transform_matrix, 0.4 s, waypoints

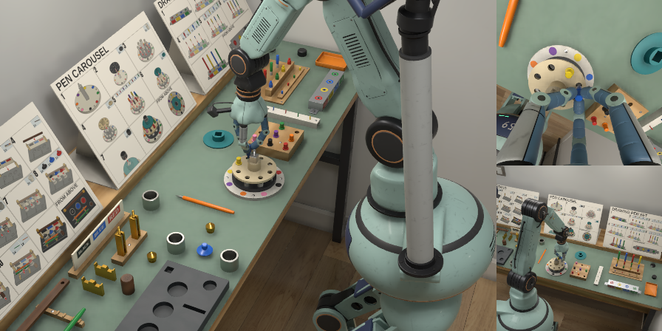R 342 -147 85, 0 0 -100, -6 -100 0, 8, tips 0 -12 146, 10 5 146, -11 6 146. Base. Camera -34 1311 1187, 20 -77 -61, -97 -25 0
matrix: 0.998 -0.059 0.005 0.342 -0.059 -0.998 -0.001 -0.147 0.005 0.000 -1.000 0.085; gripper: 0.008; thumb: 0.000 -0.012 0.146; index: 0.010 0.005 0.146; middle: -0.011 0.006 0.146
base: 0.000 0.000 0.000

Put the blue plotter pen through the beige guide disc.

matrix: 0.998 -0.059 0.004 0.342 -0.059 -0.998 0.000 -0.147 0.004 0.000 -1.000 0.076; gripper: 0.000; thumb: 0.000 -0.007 0.144; index: 0.003 0.002 0.142; middle: -0.005 0.001 0.142
